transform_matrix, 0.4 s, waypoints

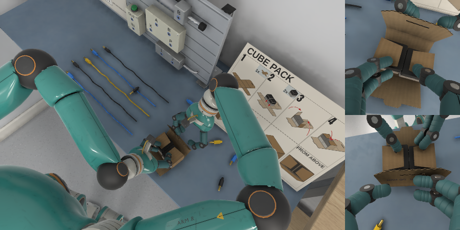R 442 -286 87, -41 21 -89, 45 89 0, 30, tips 0 -25 129, 12 23 131, -12 23 131. L 378 -236 66, 60 -27 -75, -26 -96 13, 30, tips 0 24 146, 12 -23 146, -12 -23 146. Camera 191 -316 798, 40 12 -91, 40 -92 5
right matrix: -0.792 0.454 -0.407 0.442 0.403 0.891 0.209 -0.286 0.458 0.002 -0.889 0.087; gripper: 0.030; thumb: 0.000 -0.025 0.129; index: 0.012 0.023 0.131; middle: -0.012 0.023 0.131
left matrix: 0.755 -0.260 0.602 0.378 -0.118 -0.957 -0.265 -0.236 0.645 0.129 -0.753 0.066; gripper: 0.030; thumb: 0.000 0.024 0.146; index: 0.012 -0.023 0.146; middle: -0.012 -0.023 0.146

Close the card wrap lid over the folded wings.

right matrix: -0.769 0.453 -0.452 0.397 0.392 0.892 0.227 -0.265 0.506 -0.002 -0.863 0.081; gripper: 0.031; thumb: 0.000 -0.024 0.129; index: 0.012 0.023 0.130; middle: -0.012 0.023 0.130
left matrix: 0.755 -0.260 0.602 0.378 -0.120 -0.957 -0.263 -0.236 0.644 0.126 -0.754 0.064; thumb: 0.000 0.024 0.145; middle: -0.012 -0.022 0.146
